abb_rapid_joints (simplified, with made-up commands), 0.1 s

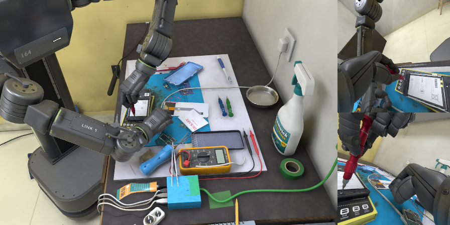R joints 77 2 -119 39 22 58 81, 553 129 38, -26 67 -69, 19 74 65, 0, tips 18 37 67, 15 38 104, 5 37 62, -8 33 56, -19 32 50. L joints 99 41 -111 99 131 -50 -59, 470 76 93, -4 -3 -100, 15 99 -4, 3, tips 12 -32 104, 20 -44 105, 5 -50 105, -9 -36 47, -18 -35 43. Torso joints 610. Camera 1048 -332 707, -51 51 -69, 73 68 -5
T_ROB_R: MoveAbsJ [76.9,1.8,-119.3,39.3,22.2,58.1,80.9], v10, fine, tool0;
T_ROB_R: g_MoveTo 0.0;
T_ROB_R: Set_thumb [17.8,36.9,67.5];
T_ROB_R: Set_index [14.8,38.2,103.9];
T_ROB_R: Set_middle [5.2,36.7,62.3];
T_ROB_R: Set_ring [-8.1,33.3,55.6];
T_ROB_R: Set_little [-18.7,32.5,50.2];
T_ROB_L: MoveAbsJ [99.3,40.9,-110.9,98.6,130.6,-50.3,-59.4], v10, fine, tool0;
T_ROB_L: g_MoveTo 2.8;
T_ROB_L: Set_thumb [12.3,-31.8,104.0];
T_ROB_L: Set_index [19.8,-44.0,104.9];
T_ROB_L: Set_middle [4.8,-50.3,105.0];
T_ROB_L: Set_ring [-8.8,-35.8,47.0];
T_ROB_L: Set_little [-18.5,-34.8,43.0];
Set_torso [609.7];

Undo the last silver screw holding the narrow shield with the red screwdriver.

T_ROB_R: MoveAbsJ [76.7,1.6,-119.3,38.8,22.2,58.3,80.9], v20, fine, tool0;
T_ROB_R: Set_thumb [18.3,37.1,67.5];
T_ROB_R: Set_index [14.3,40.4,104.8];
T_ROB_R: Set_middle [5.2,36.7,62.2];
T_ROB_R: Set_ring [-8.2,33.5,55.9];
T_ROB_R: Set_little [-18.6,32.6,50.4];
T_ROB_L: MoveAbsJ [102.0,42.2,-114.7,102.3,128.0,-43.2,-50.8], v200, fine, tool0;
T_ROB_L: g_MoveTo 0.0;
T_ROB_L: Set_thumb [12.2,-46.0,98.8];
T_ROB_L: Set_index [19.0,-40.6,103.6];
T_ROB_L: Set_middle [4.5,-38.2,99.1];
T_ROB_L: Set_ring [-8.5,-35.5,47.2];
T_ROB_L: Set_little [-18.1,-34.8,43.1];
Set_torso [611.0];
